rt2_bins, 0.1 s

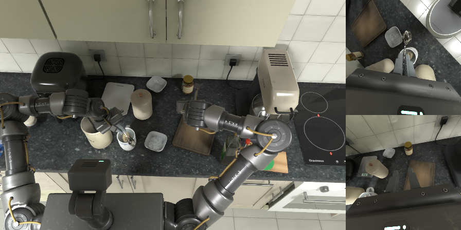R 559 -279 314, 76 4 -64, 6 -100 0, 26. L 460 9 230, 7 -40 -92, -44 81 -38, 6. Base. Camera -113 -193 1223, 55 -2 -84, -1 -100 2

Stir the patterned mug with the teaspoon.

0 128 128 128 128 128 128 196 131 124 129 135 118 122 240 128 128 128
